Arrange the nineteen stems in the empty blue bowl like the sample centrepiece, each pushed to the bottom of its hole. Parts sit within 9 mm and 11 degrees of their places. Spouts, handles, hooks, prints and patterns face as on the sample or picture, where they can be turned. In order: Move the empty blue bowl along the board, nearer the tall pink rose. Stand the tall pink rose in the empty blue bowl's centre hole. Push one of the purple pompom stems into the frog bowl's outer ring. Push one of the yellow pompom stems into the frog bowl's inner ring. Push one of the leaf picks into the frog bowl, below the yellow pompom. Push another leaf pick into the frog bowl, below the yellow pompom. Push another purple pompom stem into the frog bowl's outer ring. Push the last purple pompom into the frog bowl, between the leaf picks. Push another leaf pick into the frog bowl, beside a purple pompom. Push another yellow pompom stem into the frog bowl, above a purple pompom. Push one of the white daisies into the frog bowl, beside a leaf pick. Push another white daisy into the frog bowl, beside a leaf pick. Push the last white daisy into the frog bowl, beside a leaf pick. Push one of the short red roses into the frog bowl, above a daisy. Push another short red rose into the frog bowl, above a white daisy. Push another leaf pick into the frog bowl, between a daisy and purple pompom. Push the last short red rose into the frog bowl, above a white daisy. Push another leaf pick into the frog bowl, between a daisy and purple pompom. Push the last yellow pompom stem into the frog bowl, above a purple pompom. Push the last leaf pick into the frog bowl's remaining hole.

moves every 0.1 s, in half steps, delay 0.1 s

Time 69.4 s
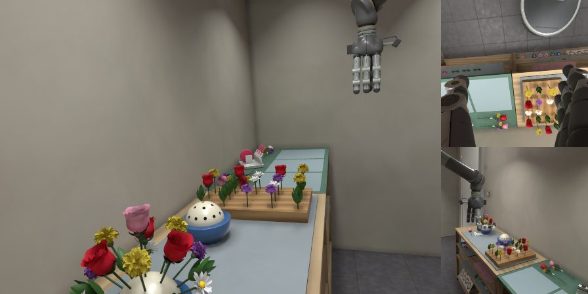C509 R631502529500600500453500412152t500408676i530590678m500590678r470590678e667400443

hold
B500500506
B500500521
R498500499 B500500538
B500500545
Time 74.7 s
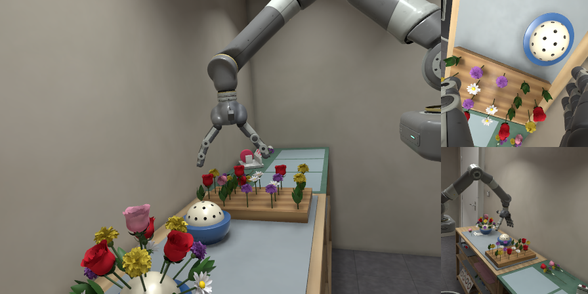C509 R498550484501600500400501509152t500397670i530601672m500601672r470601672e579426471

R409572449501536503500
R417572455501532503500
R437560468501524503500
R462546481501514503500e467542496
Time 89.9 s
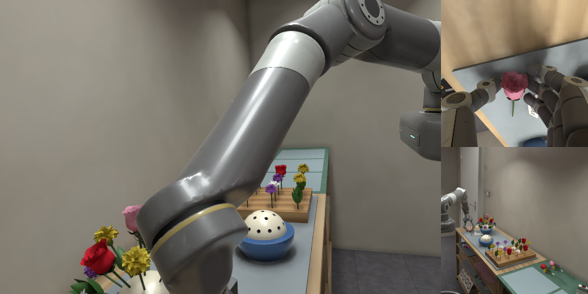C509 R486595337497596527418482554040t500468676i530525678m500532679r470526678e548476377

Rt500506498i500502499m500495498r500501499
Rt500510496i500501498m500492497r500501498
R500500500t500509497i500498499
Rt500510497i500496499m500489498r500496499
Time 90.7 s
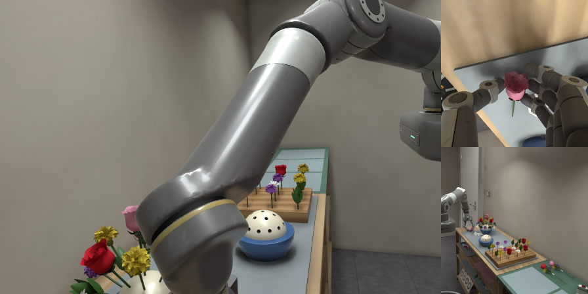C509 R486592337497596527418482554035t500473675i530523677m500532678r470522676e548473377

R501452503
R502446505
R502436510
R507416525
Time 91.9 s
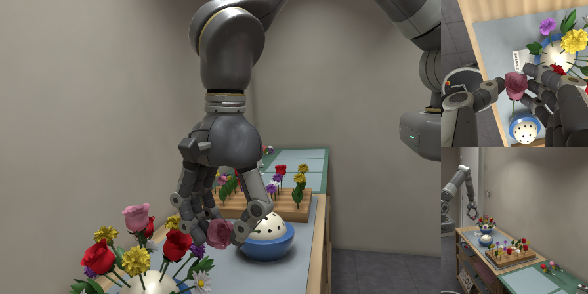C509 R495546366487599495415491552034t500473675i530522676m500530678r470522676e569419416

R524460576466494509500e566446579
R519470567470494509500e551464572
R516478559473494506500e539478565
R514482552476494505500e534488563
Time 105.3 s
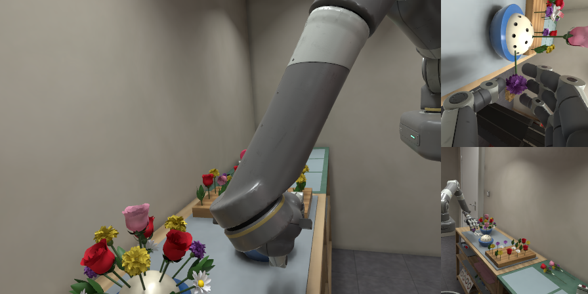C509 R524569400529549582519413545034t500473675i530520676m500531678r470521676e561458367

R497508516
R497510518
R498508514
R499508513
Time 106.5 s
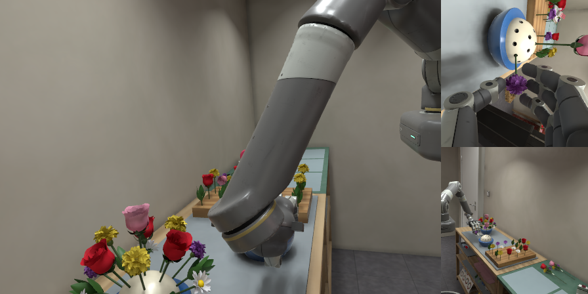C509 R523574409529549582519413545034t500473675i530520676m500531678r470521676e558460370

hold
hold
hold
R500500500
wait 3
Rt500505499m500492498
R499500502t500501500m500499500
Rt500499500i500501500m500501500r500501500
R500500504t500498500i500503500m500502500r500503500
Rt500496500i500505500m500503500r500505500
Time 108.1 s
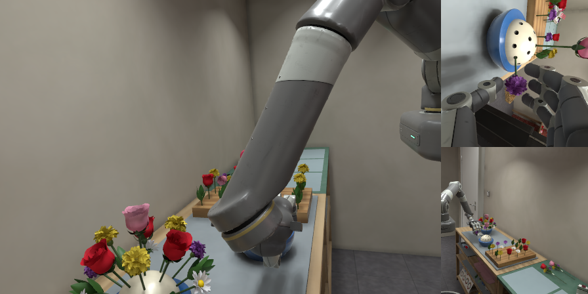C509 R523574410529549582519413545043t500469675i530525676m500535678r470526676e557460370

R501500498t500498500i500505501m500497499r500504501
R501498494m500498500r500503501
R501494487i500502501
R502492486m500499500
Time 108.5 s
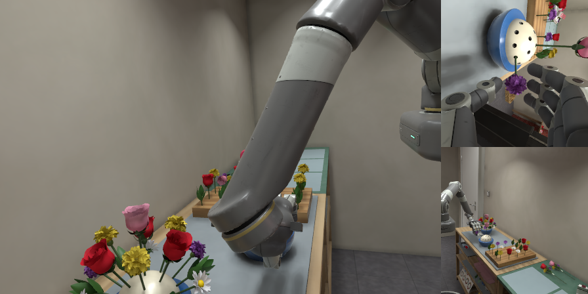C509 R523574409529549582519413545042t500467675i530530678m500532678r470530678e558460369

hold
Rr500501500
Rt500501500i500497500m500497500r500498500
Rt500510500i500489500m500489500r500490500
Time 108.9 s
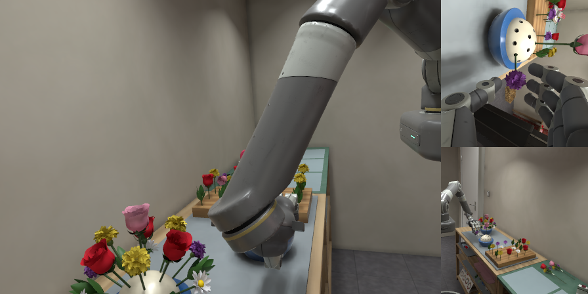C509 R523573408529549582519413545042t500467675i530531678m500532678r470531678e558460369

Rt500501500i500499500m500499500r500500501
Rt500502499i500500499m500500499r500501499
Rt500503499i500501499m500500499r500501499
Rt500508499i500495499m500495499r500495499
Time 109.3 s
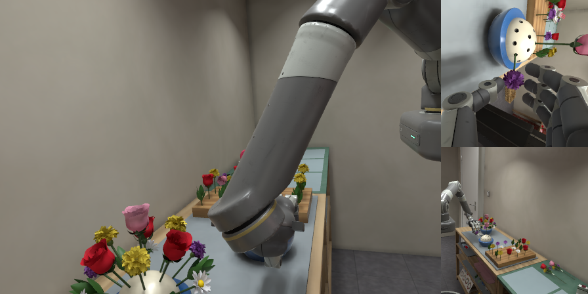C509 R523573408529549582519413545035t500470675i530527678m500528678r470528678e558460369

Rt500508498m500494499
Rt500506499r500495500
Rt500505499i500497500m500493499
Rt500505499
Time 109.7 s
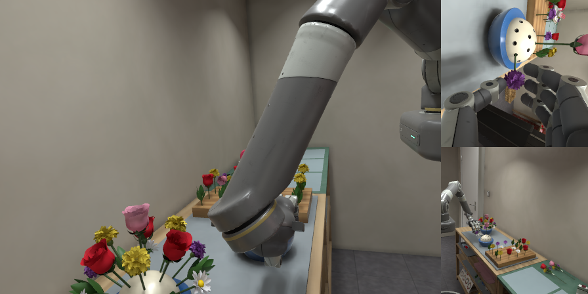C509 R523573408529549582519413545030t500474675i530523677m500528678r470523677e558460369

Rt500506499i500498500m500492499r500498500
R499502506t500507498
R500504511i500498499m500491498r500498499
R498506514t500508497i500498499m500490497r500498499
R497508516t500509497i500497499m500489497r500498499
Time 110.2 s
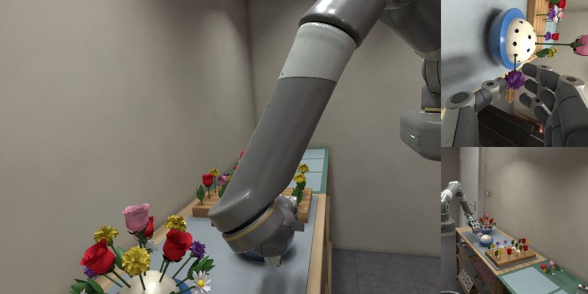C509 R523574409529549582519413545029t500475675i530520677m500528679r470520677e558460369

R499506513t500508498i500498500
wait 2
R500502511t500504499m500493499
R500500504t500501500m500499500
R498490488t500499500i500502500m500501500r500501500
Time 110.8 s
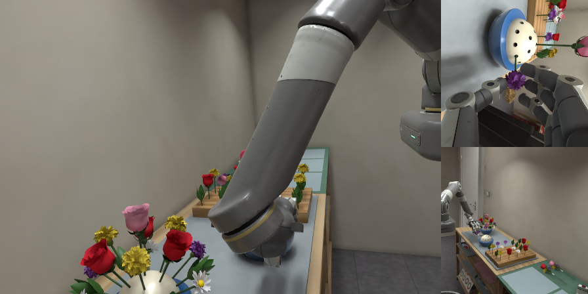C509 R523574409529549582519413545029t500476675i530518676m500528678r470519676e558460369

R496476474t500497500i500503500m500502500r500503500
R497450471t500496500i500505500m500504500r500505500
R503426482t500495501i500508501m500503500r500507501
R513406510t500487501i500516502m500510500r500515502
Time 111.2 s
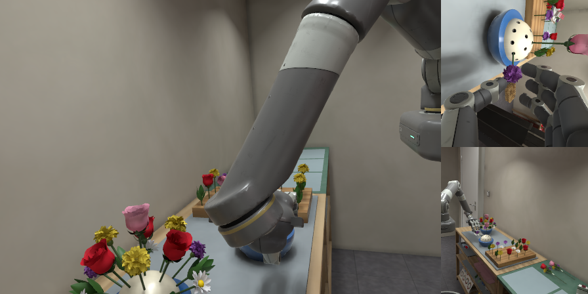C509 R522566404529549582519413545035t500473675i530521676m500531678r470522676e562454369

R523398538498500499500t500486501i500516502r500515502
R533412571488500493500i500512501m500506500r500512501
R540436598477498488500
R543462617469498486500i500503500e525404603
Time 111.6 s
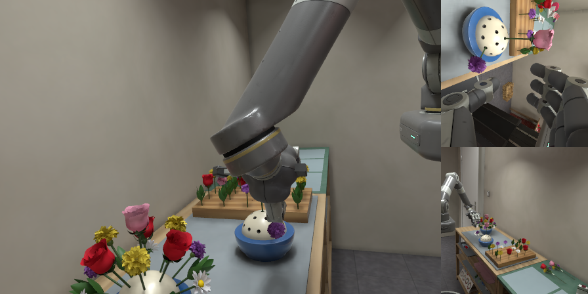C509 R528546415530554579516416551056t500460676i530537678m500539679r470537678e570431381

R543478621467496486500e525418609
R543492623463494486500r500501500
R541500622461494485500
R541508622458492486500
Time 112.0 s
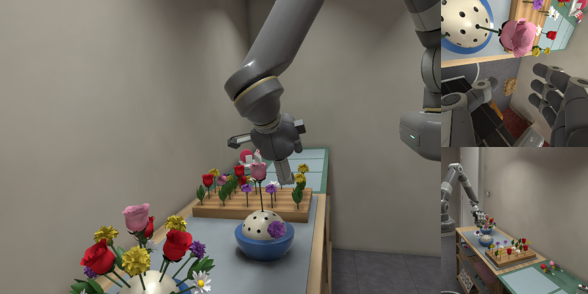C509 R538543442534570563505432573057t500459676i530539678m500539679r470539678e576416404

R541514622457492488500
R540518618459492489500
R536520614463490490500
R534524613462490492500e493504567
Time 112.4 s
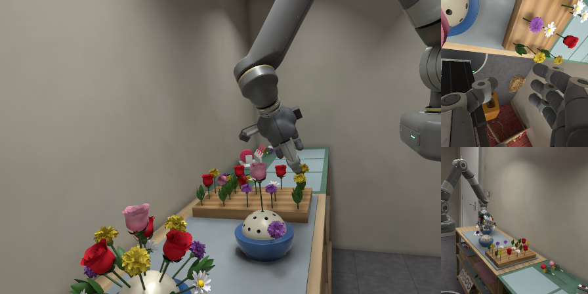C509 R546546465538582543496455589057t500459676i530539678m500539679r470539678e578411420

R536530614464490493500e479516554
R537536612466490494500e470526565
R534542607469490495500
R526542585477492499500
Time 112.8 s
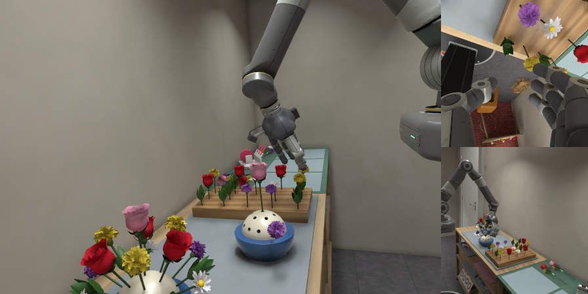C509 R555554492541589519486485598057t500459676i530539678m500539679r470539678e573417440

R518538554485496500500
R509522526492498499500
R501508507
hold
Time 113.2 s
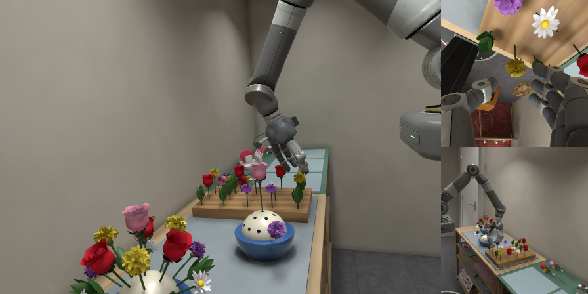C509 R558561503542590511483496599057t500459676i530539678m500539679r470539678e570421449

hold
hold
hold
R500514500
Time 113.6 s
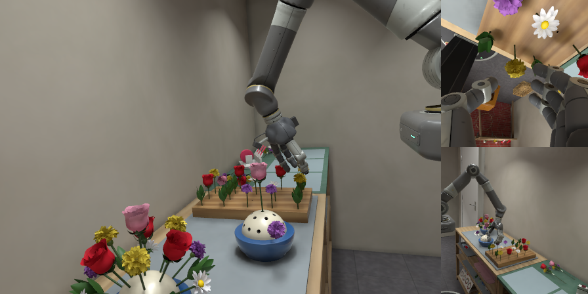C509 R558561502541590511483496598057t500459676i530539678m500539679r470539678e570421449

R500528500
R500532500
R498530499i500499500m500499500
R500528500t500504499i500498499m500497499r500498499
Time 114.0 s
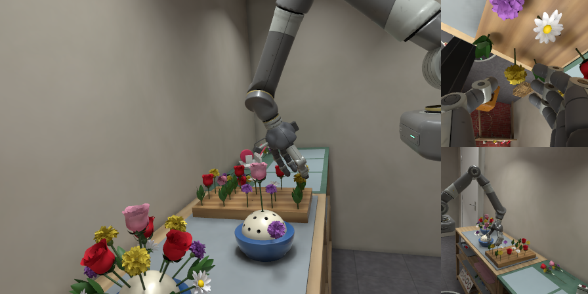C509 R558567502542590511483496598057t500459676i530539678m500539679r470539678e566425450

R500524500t500503500i500496500m500496500r500497500
R500514500t500511500i500488500m500488500r500489500
Rt500511500i500488500m500488500r500489500
Rt500511500i500489500m500494500r500488500
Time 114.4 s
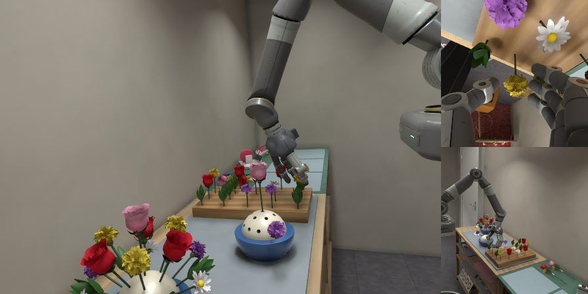C509 R558571502542590511483496598044t500465676i530532678m500532678r470533678e565427451

Rt500499500i500495500m500499500r500495500
Rt500501500i500500499m500497499r500501500
Rt500504498i500499499m500494498r500501499
Rt500510497i500497499m500493498r500498499
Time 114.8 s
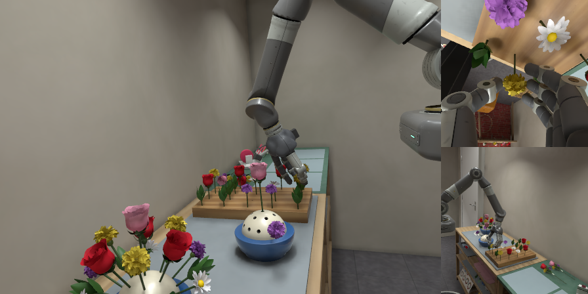C509 R558571502541590511483496598040t500467676i530525678m500530679r470527678e565427451

R500498500t500513496i500495499m500492498r500495499
R500484500t500512497
R500468500m500490498
R502458501t500509498m500488498
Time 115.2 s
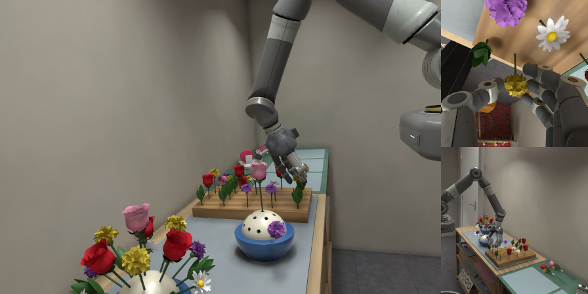C509 R558570502541590511483496598037t500471675i530521677m500532679r470523677e565426451

R502454501i500499500m500486497r500499500
R498452499498500504500
R498446495496498505500
R498428488492498508500
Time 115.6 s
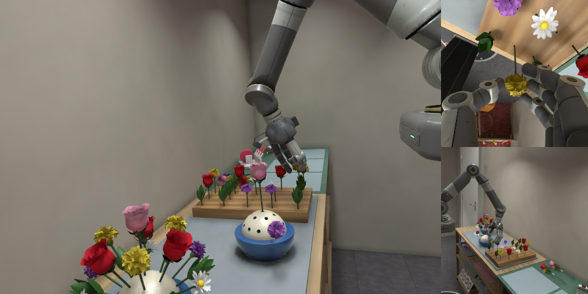C509 R558558502539591511483496598037t500472675i530520677m500532679r470522677e574418447

R494412478488498512500
R486404457486498518500
R480410435483498519500
R472430414482498521500
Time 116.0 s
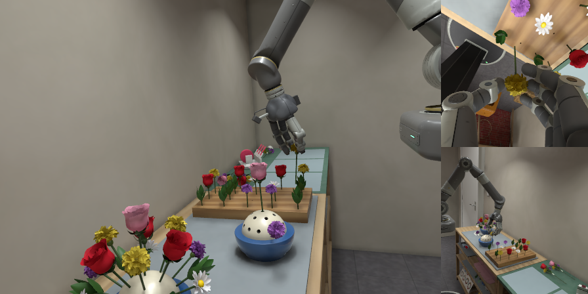C509 R555539495528596503481502598037t500472675i530520677m500532679r470522677e592405442

R463456399482496523500
R457488392482496523500
R457516394482496521500
R457542407483498519500
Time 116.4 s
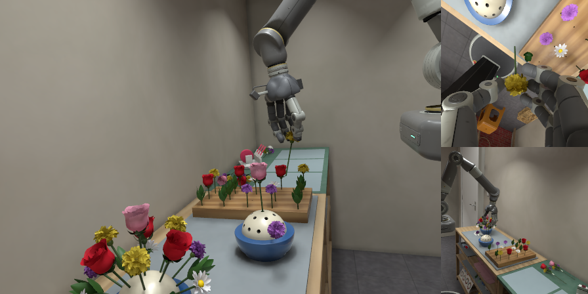C509 R547532472512599491476511597037t500472675i530520677m500532679r470522677e603401436

R460558426487498516500
R471556452490500513500
R483544475494500508500
R493526491496500505500
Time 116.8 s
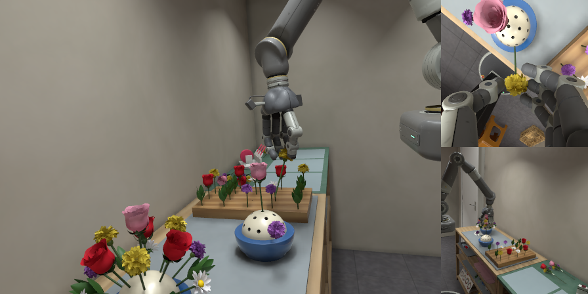C509 R539542458502599484474516595037t500472675i530520677m500532679r470522677e597403437

hold
hold
hold
R497508497
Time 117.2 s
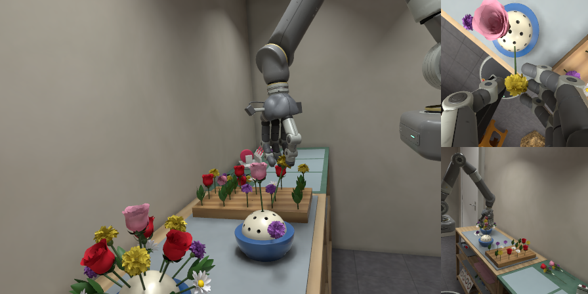C509 R539544458501598482473517595037t500472675i530520677m500532679r470522677e596403438

R493514495
R493516495
R495514496
R495512496
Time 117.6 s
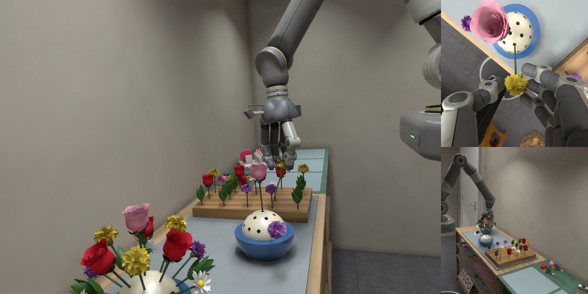C509 R537547457501598482473517595037t500472675i530520677m500532679r470522677e593404439

R495510496
R495510496
R495510496
R495510496
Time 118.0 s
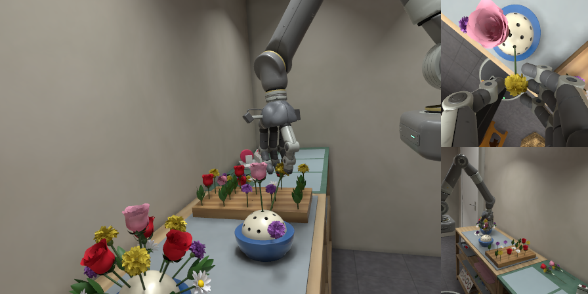C509 R536550456501598482473517595037t500472675i530520677m500532679r470522677e591405439

R495512496
R494514493
R492516492
R492518494
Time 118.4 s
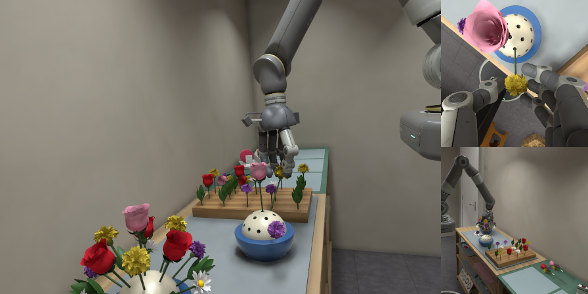C509 R535552455501598482473517595037t500472675i530520677m500532679r470522677e589407439

R493516495
R497510497
hold
hold
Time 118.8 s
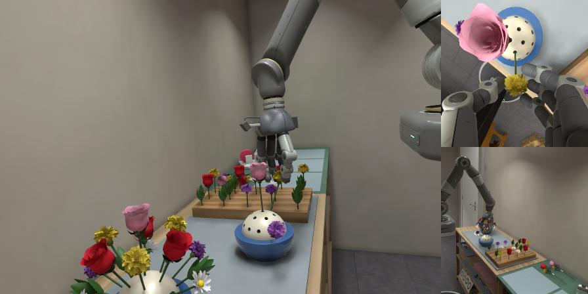C509 R534554454501598482473517595037t500472675i530520677m500532679r470522677e587408440

Rt500507499i500499500m500489498r500499500
Rt500502499m500496499
Rt500499500i500501500m500501500r500501500
Rt500498500i500503500m500502500r500503500
Rt500497500i500505500m500503500r500505500
Rt500496500i500505500m500504500r500505500
Rt500496500
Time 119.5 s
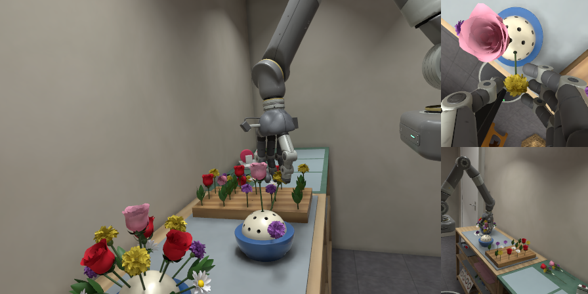C509 R534555454501598482473517595044t500468675i530523677m500536679r470525677e587408440

Rt500498500i500507501m500499500r500505501
Rt500499500i500507501m500497499r500505501
Rt500499500i500506501m500496499
R501496503r500503500
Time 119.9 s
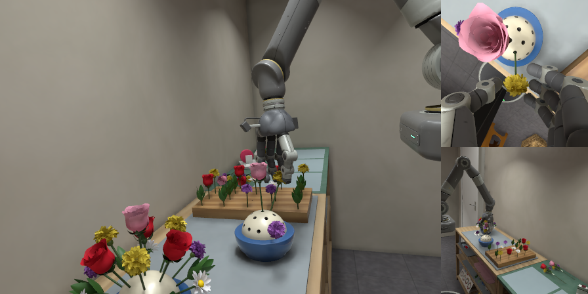C509 R534555454501598482473517595045t500466675i530530677m500534678r470531678e587408440

R505490504r500502500
R507484505
Ri500501500
R502496501
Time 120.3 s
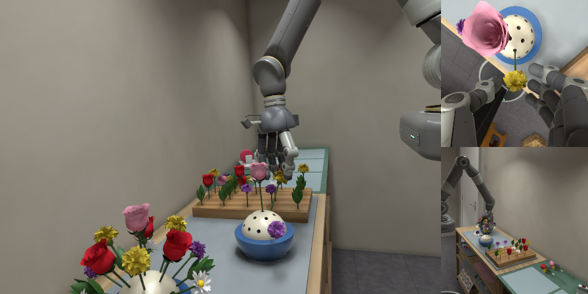C509 R535552455500598482473517595044t500466676i530532678m500533678r470532678e589406439

hold
Rt500508501i500492501m500491500r500493501
R500500500t500501500i500500501m500499500r500500501
Rt500505499i500498499m500497499r500498499
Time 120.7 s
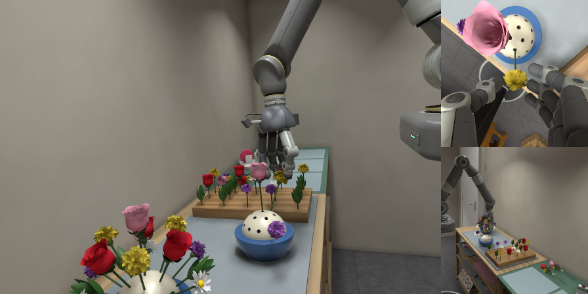C509 R535552455501598482473517595037t500469676i530529679m500529678r470529678e589406439

Rt500509497i500496498m500496498r500496498
Rt500513496i500492498m500492498r500492498
Rt500511497m500493499
Rt500507499m500493499
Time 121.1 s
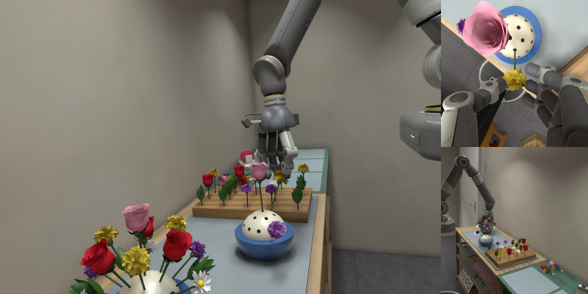C509 R535552455501598482473517595030t500476674i530523677m500529678r470524676e589406439

Ri500498500m500491498r500497500
Rt500505499i500498500m500489498
R500502500t500506499i500498500r500498500
R498504499t500507498i500498500m500489498r500498500
R497508497
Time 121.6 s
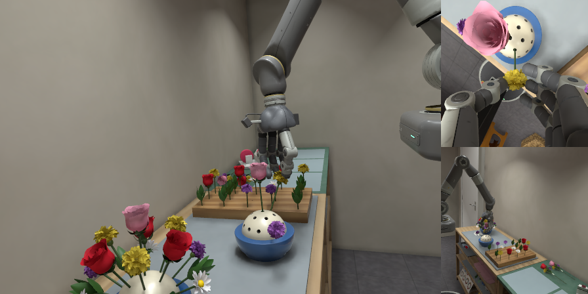C509 R535552455501598482473517595029t500476675i530521676m500528678r470521676e589406440

R493512495i500498500m500488497
R493514495r500499500
R495512496t500507498
hold
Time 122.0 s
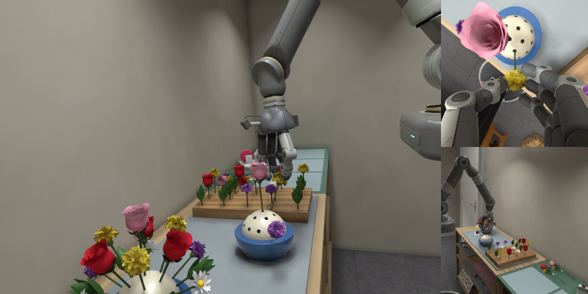C509 R535553455501598482474517595029t500477674i530519676m500529678r470519676e588407440

hold
R495508496t500503499m500494499
R499504497t500499500m500499500
R502486501t500498500i500502500m500501500r500502500
R508468512499504497500t500497500i500503500m500502500r500503500
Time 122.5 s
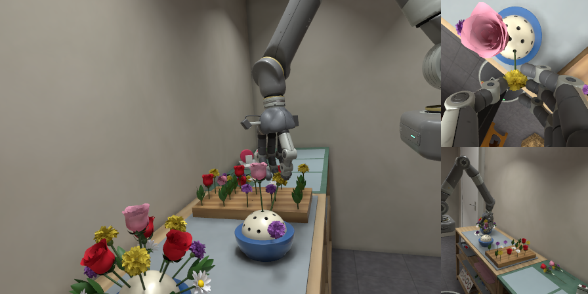C509 R535553455501598482473517595030t500476674i530518676m500530678r470519676e588407440

R520466535497520488500t500496500i500506500m500504500r500506500
R531478555492538477500t500494501i500508501r500508501
R529500563491548470500t500491501i500512501m500505499r500511501
R528518562493552466500t500492501i500510501m500501499r500509501
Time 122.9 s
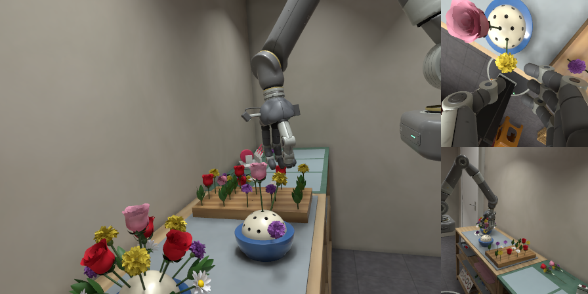C509 R541547465510597476501524597040t500470675i530527677m500534678r470528677e588408442

R527528558495552465500t500494501r500506501
R525532552498550464500i500503501
R524536550501548463500
R524540550501546461500
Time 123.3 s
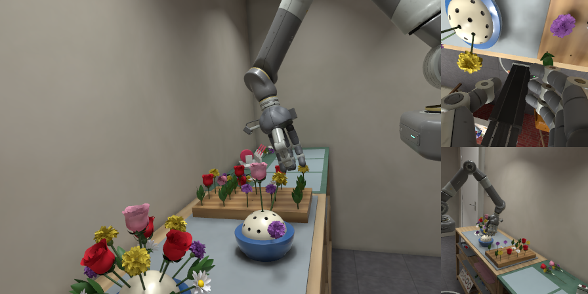C509 R547554477525591467544519588046t500465676i530534678m500534678r470533678e574418450

R523546547503546462500t500499500r500501500
R521552546505544463500
R515550535505534467500
R511544520506524476500
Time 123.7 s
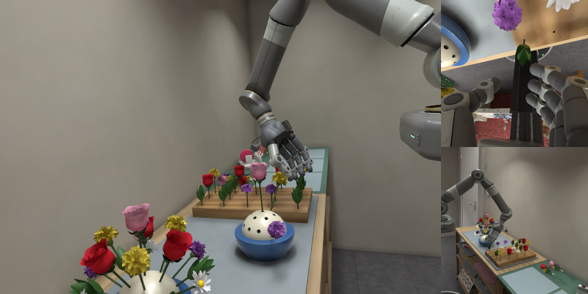C509 R552565486538583459573501568047t500464676i530534678m500534678r470534678e561434458

R506526507503512488500
R502508501
R500500500502500501500
hold
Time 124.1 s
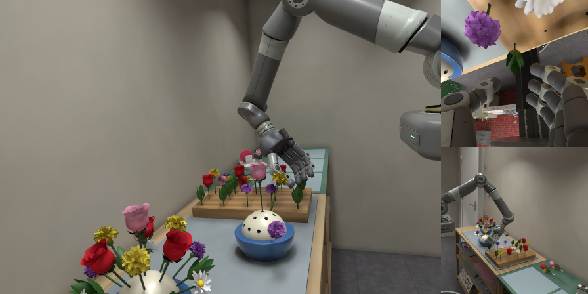C509 R552568487540582458577495564047t500464676i530534678m500534678r470534678e558438459

hold
R500514500
R500528500
R500532500
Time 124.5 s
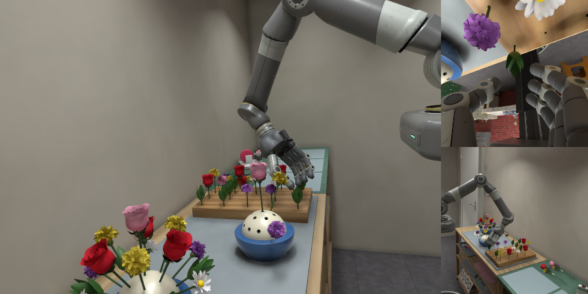C509 R552571487540582458577495564047t500464676i530534678m500534678r470534678e557440459

R499530502t500502500i500497500m500497500r500497500
R500528500i500498500m500499501r500499500
R500526500t500503500i500497500m500498500r500497500
R500514500t500510500i500490500m500491500r500490500
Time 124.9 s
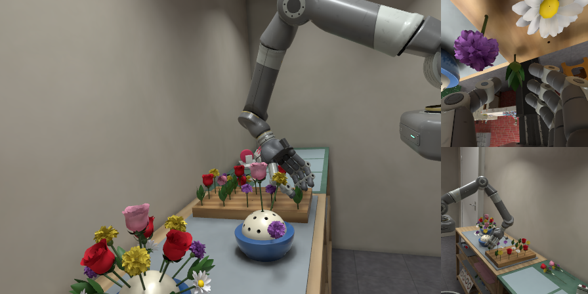C509 R552577487540582458577495564044t500465676i530532678m500533678r470533678e555444461

R502504501t500511500i500488500m500488500r500488500
Rt500511500i500488500m500488500r500488500
Rt500503500i500494500m500499500r500495500
Rt500498500i500496500m500501499r500495500
